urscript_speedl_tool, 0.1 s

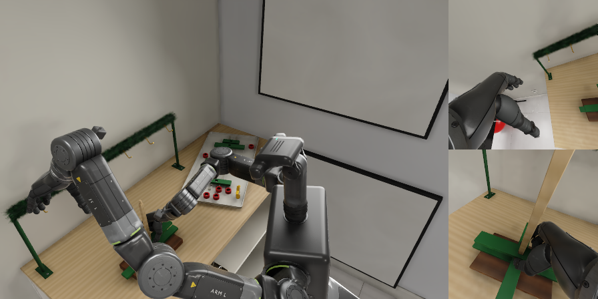R -290 938 758, -24 91 -34, -83 -1 56, 18, tips 16 24 124, 17 69 126, 7 45 63, -10 43 56, -22 42 51. L -396 552 548, 0 100 0, 98 0 -21, 96, tips 15 12 123, 21 -106 124, 4 -106 125, -13 -107 122, -28 -104 102. Base. Camera 1031, -1 58 82, 100 2 0

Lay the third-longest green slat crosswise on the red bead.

speedl(in_tool([0.000, 0.000, 0.000, 0.00, 0.00, 0.00]), a=5) # right
rq_move(195) # right
set_thumb([0.000, 0.000, 0.000]) # right
set_index([0.000, 0.000, 0.000]) # right
set_middle([0.000, -0.005, 0.025]) # right
set_ring([0.001, -0.006, 0.011]) # right
set_little([-0.002, 0.000, 0.010]) # right
speedl(in_tool([0.000, 0.000, 0.000, 0.00, 0.00, 0.00]), a=5) # left
rq_move(0) # left
set_thumb([0.000, 0.000, 0.000]) # left
set_index([0.000, 0.000, 0.000]) # left
set_middle([0.000, 0.000, 0.000]) # left
set_ring([0.000, 0.000, 0.000]) # left
set_little([0.000, 0.000, 0.000]) # left
set_base([0.000, 0.000, 0.00])
